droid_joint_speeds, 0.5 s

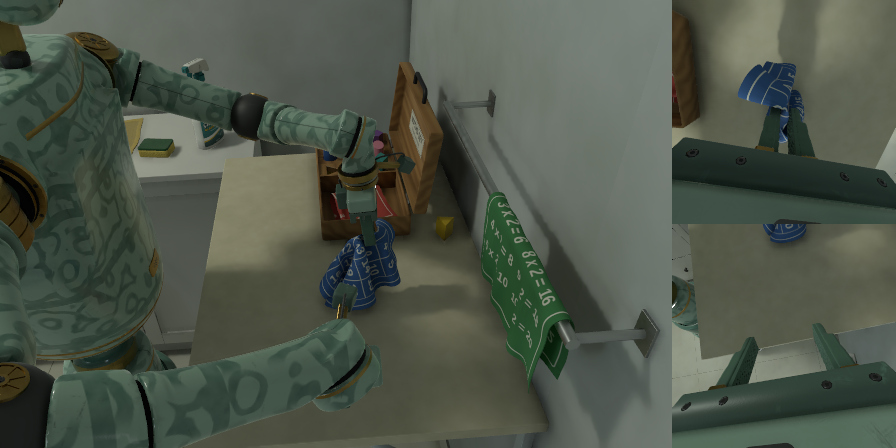R joints 102 68 -114 96 146 -70 -58, 450 -299 180, 1 58 -82, 100 -1 0, 69. L joints 68 7 -60 74 93 -123 91, 541 28 155, 14 -2 -99, -11 -99 1, 11. Torso joints 400. Base. Camera 437 -788 805, 4 80 -60, 100 -8 -4

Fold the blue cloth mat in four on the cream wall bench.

[0.00, 0.00, 0.00, 0.00, 0.00, 0.00, 0.00, 0.37, -0.06, -0.09, 0.01, -0.24, -0.42, 0.42, -0.44, 0.95, 0.000, 0.000, 0.000, 0.000]
